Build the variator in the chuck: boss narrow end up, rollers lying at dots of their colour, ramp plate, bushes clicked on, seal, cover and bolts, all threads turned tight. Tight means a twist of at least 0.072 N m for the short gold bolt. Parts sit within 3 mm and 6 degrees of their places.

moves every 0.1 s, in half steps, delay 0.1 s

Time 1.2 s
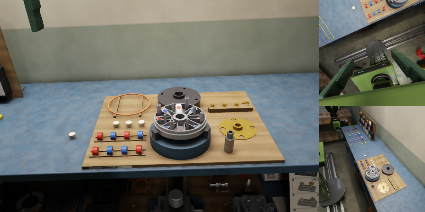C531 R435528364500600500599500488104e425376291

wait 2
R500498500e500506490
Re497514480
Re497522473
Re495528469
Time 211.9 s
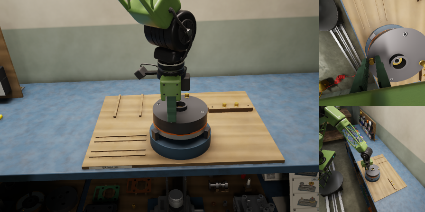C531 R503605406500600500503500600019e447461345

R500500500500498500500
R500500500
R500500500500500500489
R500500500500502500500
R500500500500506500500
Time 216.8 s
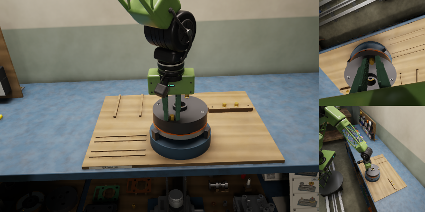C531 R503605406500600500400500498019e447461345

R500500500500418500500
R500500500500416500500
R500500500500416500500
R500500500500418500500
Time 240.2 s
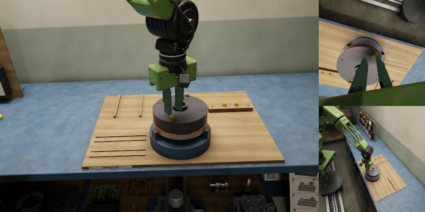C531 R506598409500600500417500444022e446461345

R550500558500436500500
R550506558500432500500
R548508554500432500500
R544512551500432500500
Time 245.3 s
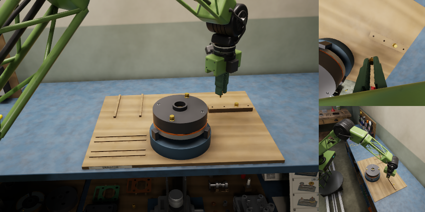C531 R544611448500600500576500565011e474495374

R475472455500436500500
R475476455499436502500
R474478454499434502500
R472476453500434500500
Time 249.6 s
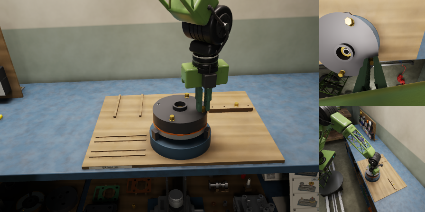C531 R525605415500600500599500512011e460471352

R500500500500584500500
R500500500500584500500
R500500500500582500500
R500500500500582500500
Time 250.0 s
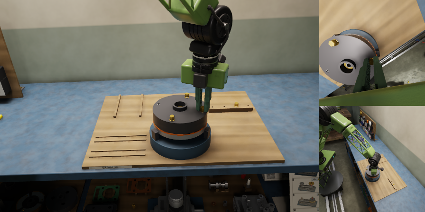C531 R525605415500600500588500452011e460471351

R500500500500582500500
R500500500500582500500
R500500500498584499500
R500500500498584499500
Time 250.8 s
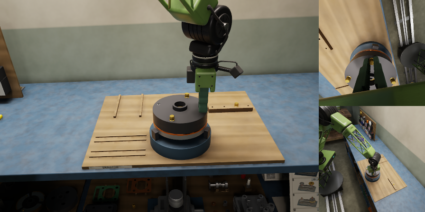C531 R525605415500600500484500401011e459471352

R500500500500584500500
R500500500500584500500
R500500500500582500500
R500500500500582500500
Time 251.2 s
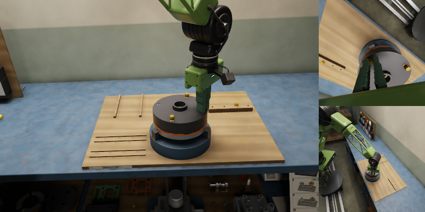C531 R525605415500600500429500429011e460471352

R500500500500582500500
R500500500500582500500
R500500500500584500500
R500500500500584500500
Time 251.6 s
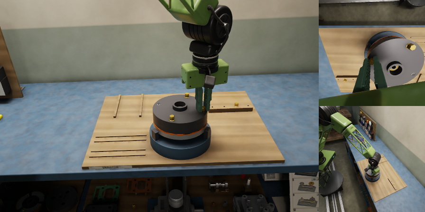C531 R525605415500600500402500482011e460471352

R500500500500580500500
R500500500500570500500
R500500500500556500510
R500500500498534499508
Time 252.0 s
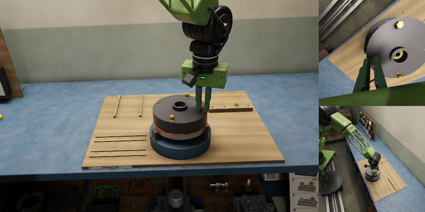C531 R525605415500600500410500544011e460471352

hold
R500500500500482500500
R500500500500456500500
R500500500500436500500
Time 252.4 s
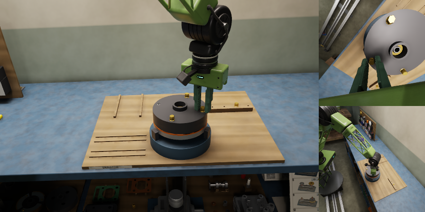C531 R525605415500600500413500548019e460471352

R500500500500424500500
R501500498500418500500
R500500500500416500500
R500500500500416500500
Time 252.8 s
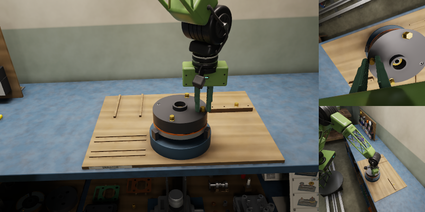C531 R525605415500600500400500497019e459471352

R500500500500418500500
R500500500500418500500
R500500500499416502500
R500500500499416502500
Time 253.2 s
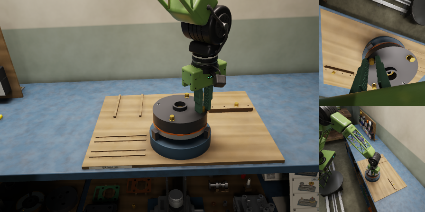C531 R525605415501600500420500440019e459470352

R500502500500418500500
R500500500502418501500
R500500500500418500500
R500500500500416500500
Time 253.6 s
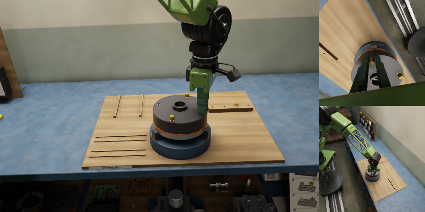C531 R525605415500600500470500405019e460471352

R499500502500416500500
R500500500500418500500
R500500500500418500500
R500500500500416500500
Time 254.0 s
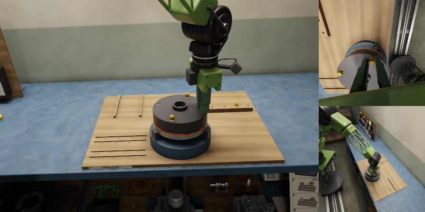C531 R525605415500600500531500405019e459471352

R500500500500416500500
R500500500500418500500
R500500500500418500500
R500500500500418500500
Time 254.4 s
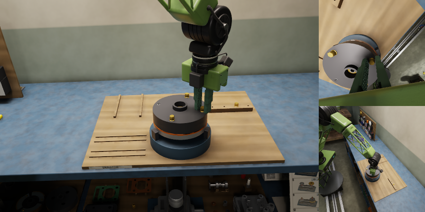C531 R525605415500600500585500447019e459470351

R500500500500416500500
R500500500500416500500
R500500500500418500500
R500500500500418500500
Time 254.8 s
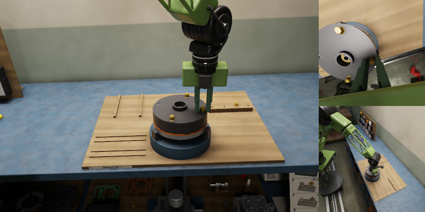C531 R525605415500600500600500499019e459470351

R500500500500416500500
R500500500500416500500
R500500500500418500500
R500500500500418500500
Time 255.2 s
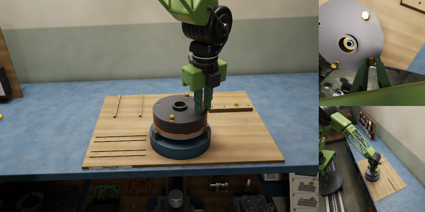C531 R525605415500600500577500563019e460471351

R500500500500416500500
R500500500500418500500
R500500500500428500500
R500500500500440500500
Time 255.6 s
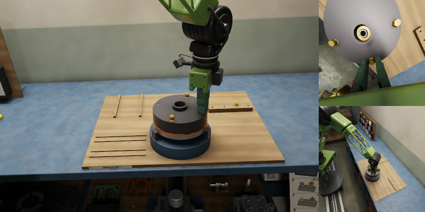C531 R525605415500600500534500594019e460471351

R500500500500462500500
hold
hold
R500500500500502500489
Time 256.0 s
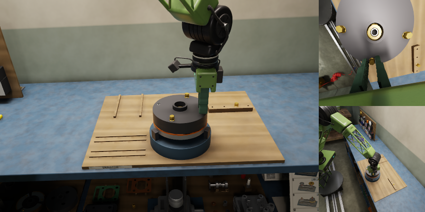C531 R525605415500600500505500600019e460471352

R500500500500508500500
R500500500500524500500
R500500500500542500500
R500500500500560500500
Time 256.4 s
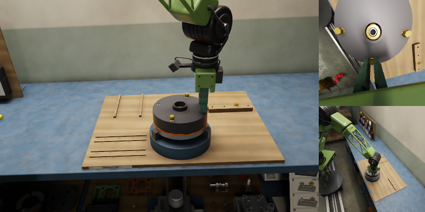C531 R525605415500600500513500599011e460471352

R500500500500574500500
R500500500500582500500
R500500500500584500500
R500500500500582500500
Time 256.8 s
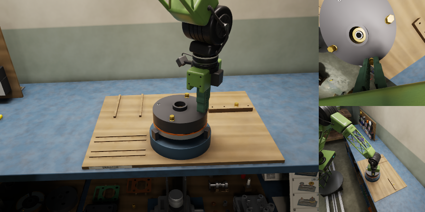C531 R525605415500600500561500580011e460471352

R500500500500582500500
R500500500500582500500
R500500500500582500500
R500500500500584500500
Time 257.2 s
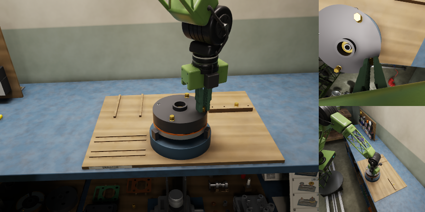C531 R525605415500600500595500530011e460471351

R500500500500584500500
R500500500500582500500
R500500500500582500500
R500500500500582500500
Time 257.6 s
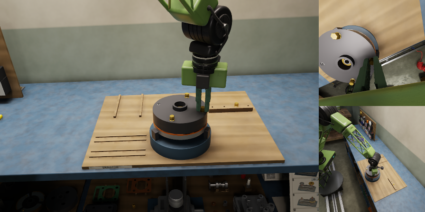C531 R525605415500600500595500469011e460471351

R500500500500582500500
R500500500500582500500
R500500500500584500500
R500500500500584500500
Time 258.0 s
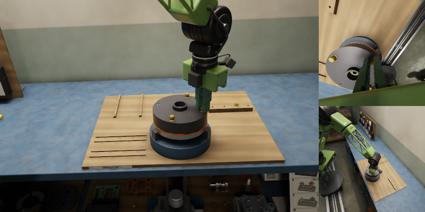C531 R525605415500600500560500420011e459471351

R500500500500582500500
R500500500500582500500
R500500500500582500500
R500500500500582500500
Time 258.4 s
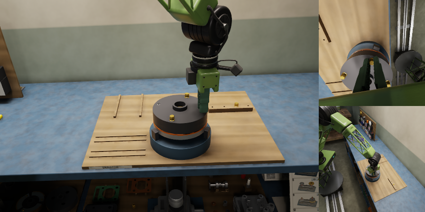C531 R525605415500600500495500400011e459471352

R500500500500582500500
R500500500500584500500
R500500500500584500500
R500500500500582500500
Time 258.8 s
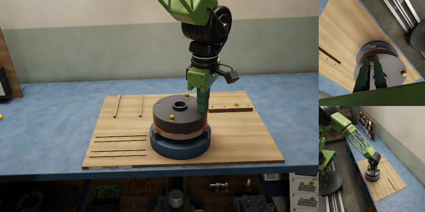C531 R525605415500600500444500417011e459471352

R500500500500582500500
R500500500500582500500
R500500500500582500500
R500500500500584500500
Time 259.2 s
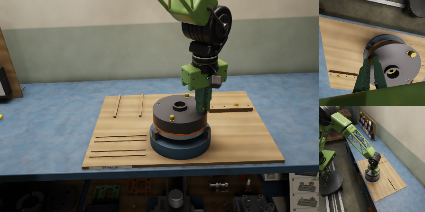C531 R525605415500600500407500464011e460471352

R500500500500584500500
R500500500500582500500
R500500500500572500500
R500500500500560500508
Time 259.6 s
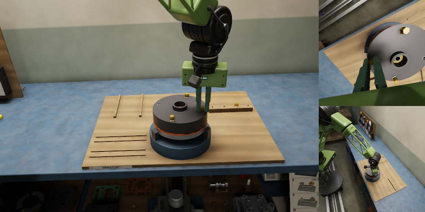C531 R525606415500600500405500532011e460471352

R500500500500540500500
R500500500500518500500
R500500500500488500500
R500500500500462500500
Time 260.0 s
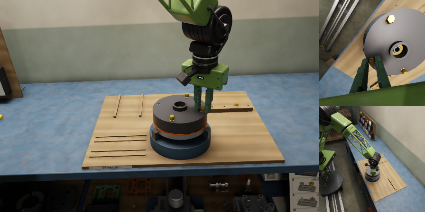C531 R525606415500600500416500554019e460471352

R500500500500440500500
R500500500500424500500
R500500500500418500500
R500500500500416500500
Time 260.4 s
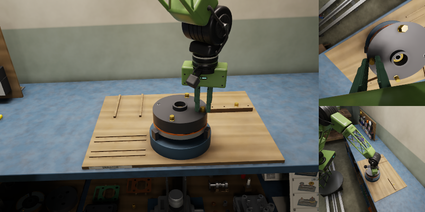C531 R525606415500600500401500516019e460471352

R500500500500416500500
R500500500500418500500
R500500500500418500500
R500500500500416500500
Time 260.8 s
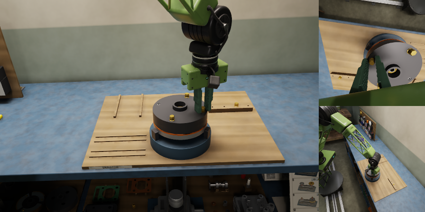C531 R525606415500600500410500455019e460471352

R500500500500416500500
R500500500500418500500
R500500500500418500500
R500500500500416500500
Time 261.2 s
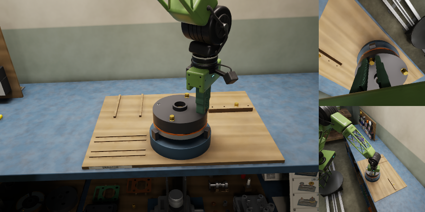C531 R525605415500600500453500412019e459471352

R500500500499416502500
R500500500499418502500
R500500500500418500500
R500500500500418500500
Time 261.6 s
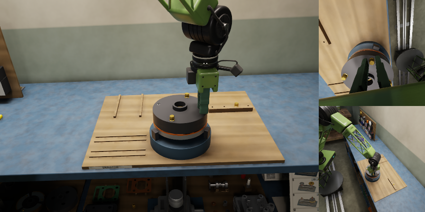C531 R525606415500600500513500401019e460471352

R500500500500416500500
R502502501500416500500
R500500500500418500500
R500500500500418500500
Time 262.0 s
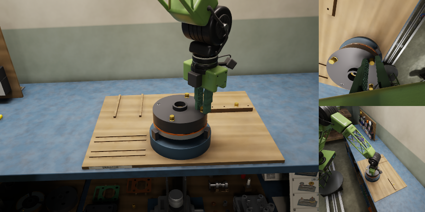C531 R525606415500600500568500427019e460471352

R500500500500416500500
R500498500500416500500
R500500500500418500500
R500500500500418500500
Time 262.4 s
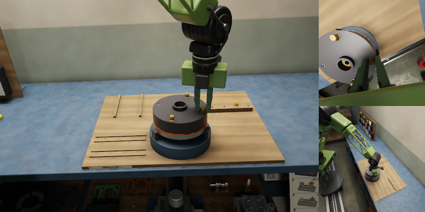C531 R525606415500600500598500480019e460471352

R500500500500418500500
R500500500500416500500
R500500500500416500500
R500500500500418500500
